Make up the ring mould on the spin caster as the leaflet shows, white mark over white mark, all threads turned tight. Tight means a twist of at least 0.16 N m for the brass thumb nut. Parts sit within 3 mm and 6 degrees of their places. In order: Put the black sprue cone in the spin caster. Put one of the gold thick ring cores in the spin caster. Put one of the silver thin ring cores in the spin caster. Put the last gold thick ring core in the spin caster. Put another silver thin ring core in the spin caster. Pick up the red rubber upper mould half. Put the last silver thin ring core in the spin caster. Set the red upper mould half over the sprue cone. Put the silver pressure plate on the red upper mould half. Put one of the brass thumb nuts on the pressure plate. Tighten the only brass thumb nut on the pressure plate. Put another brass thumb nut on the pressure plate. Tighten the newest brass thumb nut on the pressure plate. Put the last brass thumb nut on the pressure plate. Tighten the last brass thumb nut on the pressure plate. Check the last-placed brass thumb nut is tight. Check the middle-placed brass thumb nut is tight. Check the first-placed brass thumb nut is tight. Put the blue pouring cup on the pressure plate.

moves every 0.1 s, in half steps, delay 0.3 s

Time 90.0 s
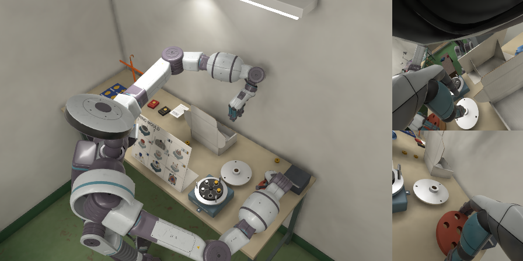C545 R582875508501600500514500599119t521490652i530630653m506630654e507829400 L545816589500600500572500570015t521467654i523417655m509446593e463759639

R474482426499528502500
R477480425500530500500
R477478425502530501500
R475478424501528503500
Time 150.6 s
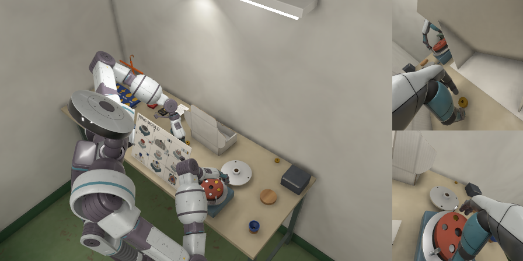C545 R509870521502600496594499535119t521476646i530639648m506640649e489855406 L463891609500600500451500587025t521474653i522411655m509446593e363772653

R562460565502470501500t500510505i500490505m500490504
R566464567502468501500t500511504i500489504m500489503
R565470569503468502500t500511502i500489502m500489501
R566480570503468502500t500509501i500491500m500490500
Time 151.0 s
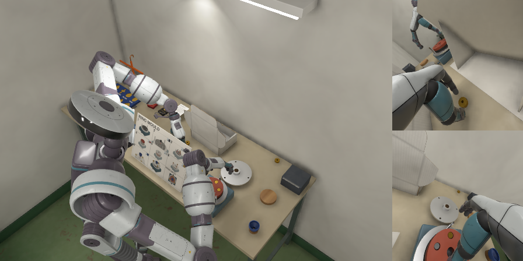C545 R521860533502600497586500552119t521484651i530632653m506631654e498846413 L463891609500600500451500587025t521474653i522411655m509446593e363772653

R566500570504468500500i500492500m500490500
R564522566504468500500t500503500i500492500m500490500e517480530
R553554553504474500500t500505500i500490500m500489500e506496522
R539574541504482500500t500508500i500489500m500489500
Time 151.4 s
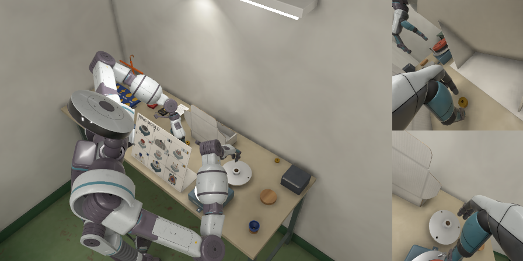C545 R533856546501600498573501569103t521496653i530619654m506619654e506839422 L463891609500600500451500587025t521474653i522411655m509446593e363772653

R523586524504488500500t500510500i500490500m500489500
R515580513503494499500t500511500i500490500m500495500
R506572506t500511500i500495500m500495500
R501562503t500511500i500496500m500496500
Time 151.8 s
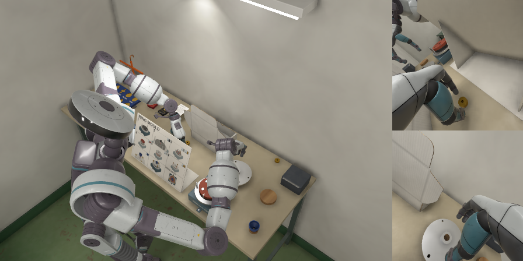C545 R543868557500600499560501580082t521503653i530606655m506605655e505840427 L463891609500600500451500587025t521474653i522411655m509446593e363772653

R502546501503498499500t500502500i500497500
R500532500i500499500m500499500
R500516500500500500500t500501500i500499500m500499500
R500506500t500503500i500498500
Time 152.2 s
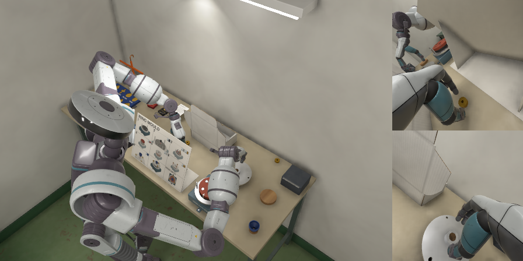C545 R544882558500600500558500581062t521516653i530599655m506598655e502845427 L463891609500600500451500587025t521474653i522411655m509446593e363772653

Rt500510499i500494499m500497499
Rt500502500i500501500m499500500
Ri500502500m500501500
R498510499
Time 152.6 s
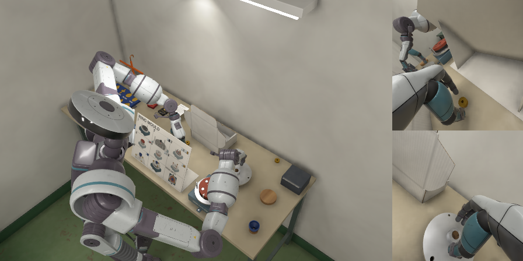C545 R544885558500600500558500582059t521517653i530596655m506597655e501846427 L463891609500600500451500587025t521474653i522411655m509446593e363772653

R499520497t500499500
R499524497e496504495
R500524500e497504498
R499520502e494506499
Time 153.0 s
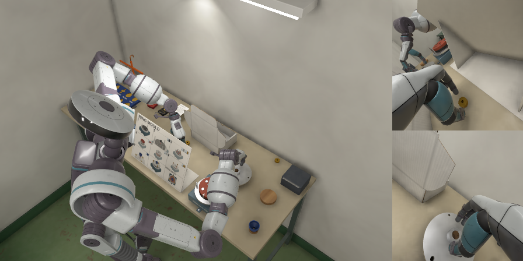C545 R544886558500600500558500582058t521519653i530597654m506597654e500847427 L463891609500600500451500587025t521474653i522411655m509446593e363772653

R497518501e494508499
R500506500501500498500e498502499
hold
hold
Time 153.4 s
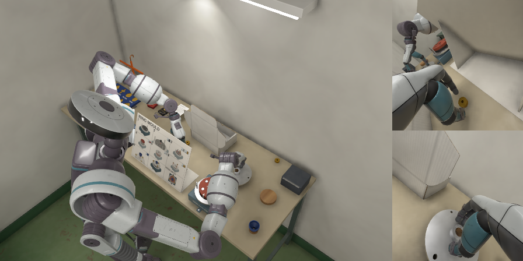C545 R544891558500600500558500582058t521519653i530597654m506597654e499848427 L463891609500600500451500587025t521474653i522411655m509446593e363772653

Rt500502500i500499500m500499500
Rt500505500i500495500m500495500
hold
Rt500505500i500495500m500495500
Rt500504500i500496500m500495500
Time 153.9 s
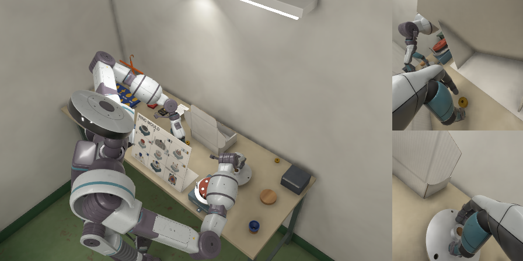C545 R544892558500600500558500582057t521519653i530596654m506597654e499848426 L463891609500600500451500587025t521474653i522411655m509446593e363772653

R500502500t500504500i500496500m500495500
Rt500504500i500496500m500495500
Rt500505500i500496500m500501500
Rt500505500i500496500m500501500
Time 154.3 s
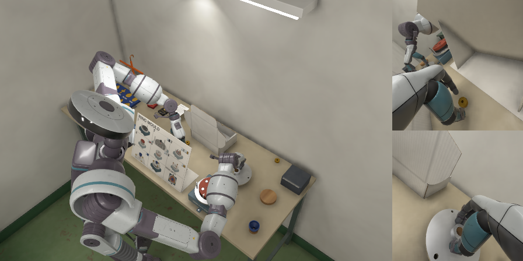C545 R544892558500600500558500582045t521524653i530590654m506590654e499848426 L463891609500600500451500587025t521474653i522411655m509446593e363772653

Rt500505500i500496500
Rt500506500i500501500
Rt500506500i500501500
Rt500502500i500499500m500499500
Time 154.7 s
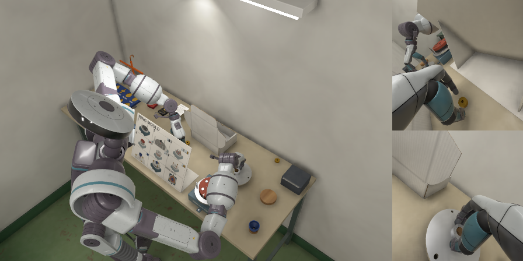C545 R544891558500600500558500582040t521528654i530585655m506590655e499848426 L463891609500600500451500587025t521474653i522411655m509446593e363772653

Rt501511497i500492498m500496498
Rt502521494i500485496m500492497
Rt503528491i500481495m500490497
hold
Rm501490498
hold
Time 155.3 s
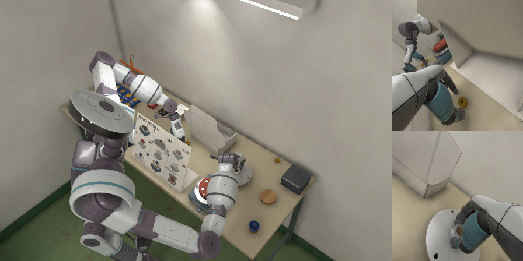C545 R544892558500600500558500582033t521532653i530583654m506589654e499848426 L463891609500600500451500587025t521474653i522411655m509446593e363772653

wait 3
R500482500500502500500
R500458500
R498424499500502500500
R492400493500504500500
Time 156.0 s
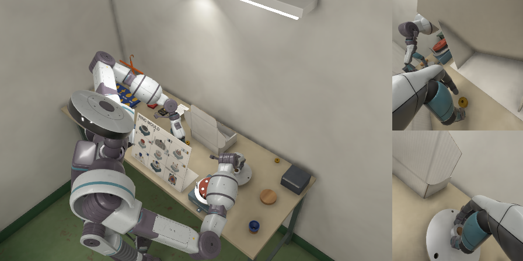C545 R544891558500600500558500581033t522533653i531583654m506589655e499848426 L463891609500600500451500587025t521474653i522411655m509446593e363772653

R483390486500508500500e526464494
R474392476500512500500e524466490
R462404462497520501500e513480482
R449420448497528501500e504492477
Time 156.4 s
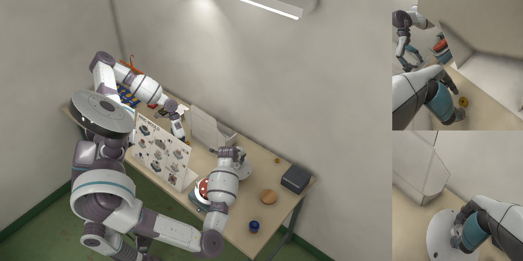C545 R543872556500600501561499579033t522533653i531583654m506589655e504842425 L463891610500600500451500587025t521474653i522411655m509446593e363772653

R437448437499534502500e492508470
R431474431499536502500e481522469
R430494428497538501500e475530472
R431504431497538501500e473530475
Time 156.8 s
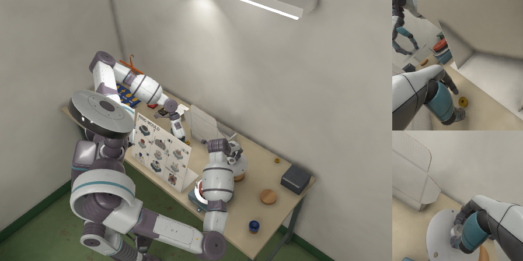C545 R530855544500600501577499563033t522533653i531583654m506589655e504841420 L463891610500600500451500587025t521474653i522411655m509446593e363772653

R433512435497538501500e469532478
R436512439497534501500e469530482
R445514446497530501500e473528487
R456516457497524501500e478524490
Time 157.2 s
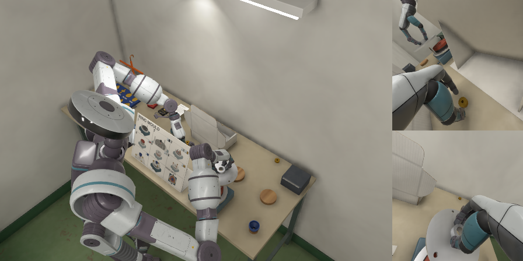C545 R518856531500600501590499543033t522533653i531583654m506589655e497848414 L463891609500600500451500587025t521474653i522411655m509446593e363772653

R472520473497514501500e483518493
R488520489497506501500e490510494
R495516497e494504499
Re499500502
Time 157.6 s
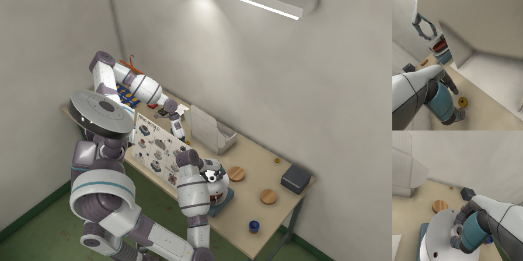C545 R508860522501600501596499526032t522533653i531583654m506588655e492853410 L463891609500600500451500587025t521474653i522411655m509446593e363772653

R500498500497500501500
hold
hold
R500494500
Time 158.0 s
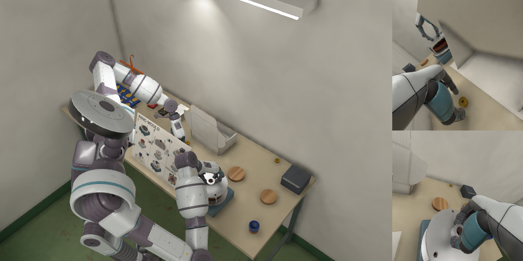C545 R508862521500600500597500526032t522533653i531583654m506588655e491854410 L463891609500600500451500587025t521474653i522411655m509446593e363772653

hold
R498496499498498495500
R497498498498494492500
hold
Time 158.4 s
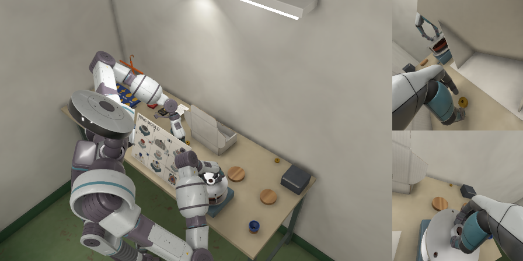C545 R508862521500600499597500526032t522533653i531583654m506588655e491854410 L463891609500600500451500587025t521474653i522411655m509446593e363772653

R499498497499498497500
hold
hold
hold
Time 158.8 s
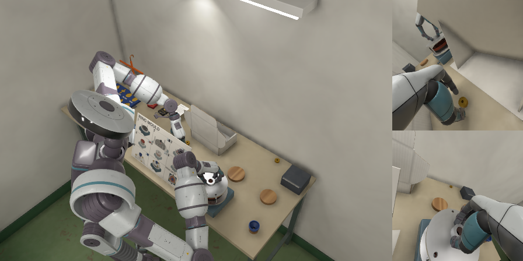C545 R508862521504600498596497528032t522533653i531583654m506588655e491853409 L463891609500600500451500587025t521474653i522411655m509446593e363772653

R499498502
R499500502
R499502502
R499504502
R498506499
R498506499
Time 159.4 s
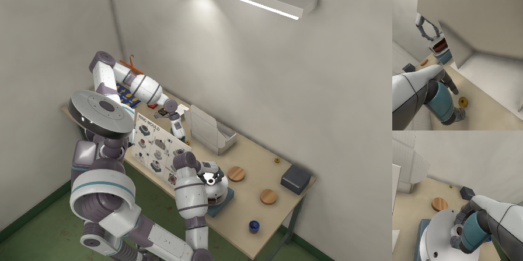C545 R508863521504600498596497528032t522533653i531583654m506588655e491853409 L463891609500600500451500587025t521474653i522411655m509446593e363772653

R500508500t501526492m500490496
R500508500
R500508500
R500508500
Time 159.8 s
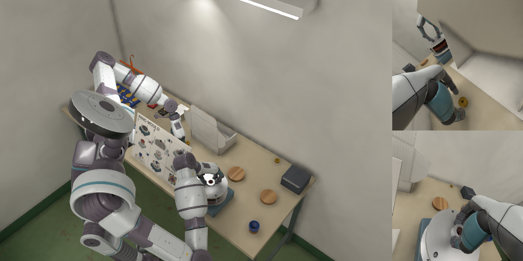C545 R508865521504600498596497528032t522533653i531583654m506588655e490854408 L463891609500600500451500587025t521474653i522411655m509446593e363772653

R500508500
R498508499
R497508501e500498496
R499508502e500498496
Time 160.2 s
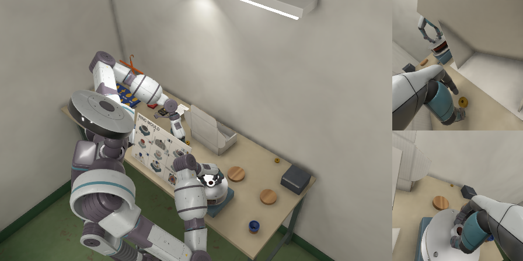C545 R508867521504600498596497528032t522533653i531583654m505588654e489855407 L463891609500600500451500587025t521474653i522411655m509446593e363772653

R500506500e499500497
hold
hold
hold
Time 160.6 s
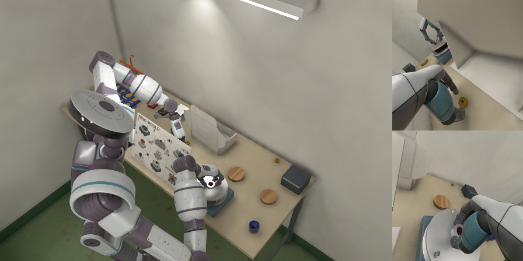C545 R508870521504600498596497528032t522533653i531583654m505589654e489855407 L463891609500600500451500587025t521474653i522411655m509446593e363772653

R500496500500500500500
hold
hold
hold
